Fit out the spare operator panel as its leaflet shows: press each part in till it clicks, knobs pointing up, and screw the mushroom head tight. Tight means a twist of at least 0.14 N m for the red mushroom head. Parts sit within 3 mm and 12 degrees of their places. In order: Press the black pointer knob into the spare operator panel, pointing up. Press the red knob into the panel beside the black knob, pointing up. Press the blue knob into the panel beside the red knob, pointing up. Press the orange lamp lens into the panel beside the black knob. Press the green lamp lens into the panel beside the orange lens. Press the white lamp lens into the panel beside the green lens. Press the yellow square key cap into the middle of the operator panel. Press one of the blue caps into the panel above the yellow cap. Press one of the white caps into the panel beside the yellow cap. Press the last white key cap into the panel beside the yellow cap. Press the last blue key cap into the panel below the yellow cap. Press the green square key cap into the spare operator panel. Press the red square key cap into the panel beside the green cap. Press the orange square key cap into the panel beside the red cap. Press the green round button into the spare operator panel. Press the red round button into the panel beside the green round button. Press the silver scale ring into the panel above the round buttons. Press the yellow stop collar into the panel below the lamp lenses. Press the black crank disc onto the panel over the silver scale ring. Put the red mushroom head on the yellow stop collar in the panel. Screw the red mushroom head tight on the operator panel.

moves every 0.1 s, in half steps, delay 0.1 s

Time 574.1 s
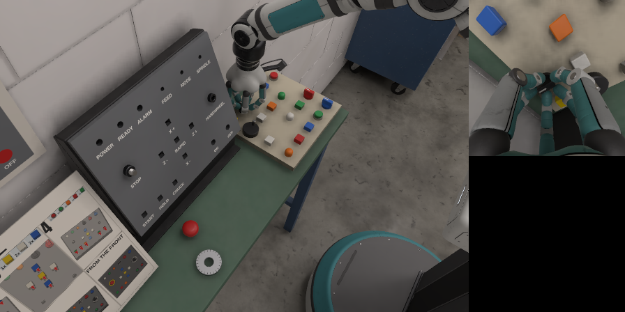C556 R514703431500600500442500419019t500482647i520494648m511515647r490514647l476493648e585580388

Rt500511492i479507487m490486488r510486488l524507487
Ri478507487m490486490r509486489l524508487
Ri478507487m491488491
Rm492488492r508488492l523507487
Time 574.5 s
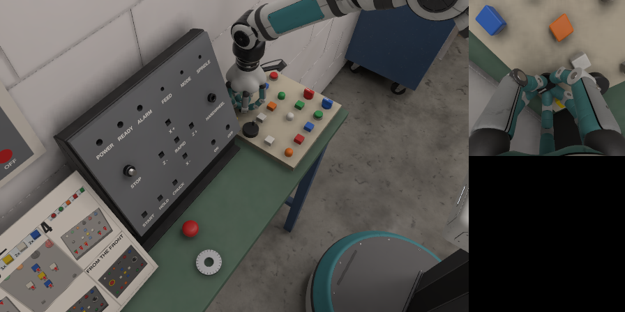C556 R514703431500600500442500419009t500487643i519494646m507511643r493510644l479493647e585580388

hold
R502494501
R504476499
R505456495r507488491
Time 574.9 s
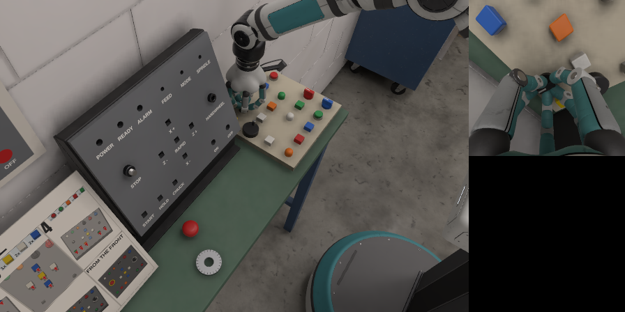C556 R514703431500600500442500419009t500487643i519494646m507510644r493510644l479493647e585580388

R513436483
R521426470
R524418457501500502500
R525416447503500505500
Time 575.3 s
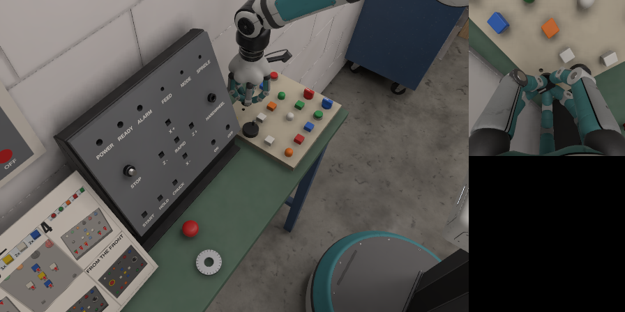C556 R516690428500600500442500419009t500487643i519494646m507510644r493510644l479493647e590570385

R520416441509500513500
R515420438515500521500
R510424434518500526500
R506426435519500528500t500507496i478506487m493488492l524507486
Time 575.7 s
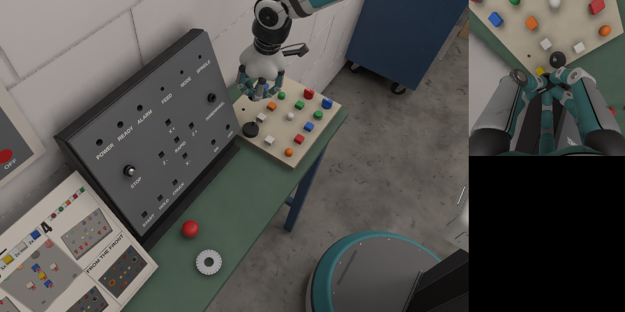C556 R520673415490599508442500419009t500487643i519494646m507510644r493510644l479493647e602552373

R501432438519500528500
R496438441519500528500
R491442443520500526500
R486444444520500526500
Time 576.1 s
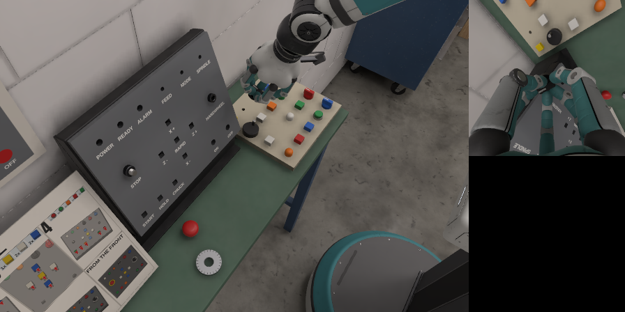C556 R519658402469592522442500419009t500487644i519494646m507510644r493510644l479493647e616539361

R483452450518500526500
R484458454516500523500m493489492r506489492
R483462458514500523500
R478462459514500523500
